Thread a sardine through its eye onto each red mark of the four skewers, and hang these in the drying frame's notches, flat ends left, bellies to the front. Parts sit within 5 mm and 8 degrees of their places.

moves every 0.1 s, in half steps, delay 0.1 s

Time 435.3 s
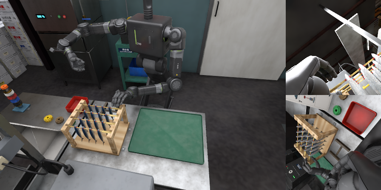C543 R393646478588495453486592464017t515525624i516569626m506543574r490540566l478540559e375627587 L449677413469519407514598515033t515478624i521429626m504429625r487429622l473427609e546695480

L524474572e526514531
L529464583e528516539
L532456593e527516547
L532452593e523514548
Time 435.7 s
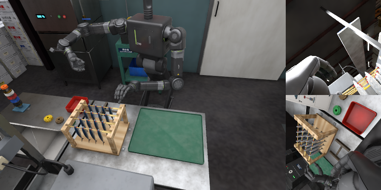C543 R393646478588495453487592464017t515525624i516569626m506543574r490540566l478540559e375627587 L454672428469519407514598515034t515478624i521429626m504428625r487428622l473426609e552698487

L529454585e517512544
L523464568e512510537
L517476544e507506525
L511486523e502502514
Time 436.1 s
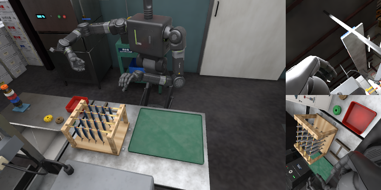C543 R393646479588495453486592464017t515525624i516569626m506543574r490540566l478540559e375627587 L459664444469519407514598515034t515478624i521429626m504428625r487428622l473426609e555700495

L505494510e498500504
hold
hold
hold
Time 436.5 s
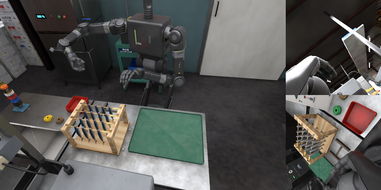C543 R393646479588495453486592464017t515525624i516569626m506543574r490540566l478540559e375627587 L460662446469519407514598515034t515478624i521429626m504428625r487428622l473426609e555700495

hold
hold
hold
hold
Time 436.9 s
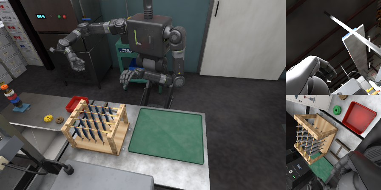C543 R393646479588495453486592464017t515525624i516569626m506543574r490540566l478540559e375627587 L460662446469519407514598515034t515478624i521429626m504428625r487428622l473426609e555700495

hold
hold
hold
hold
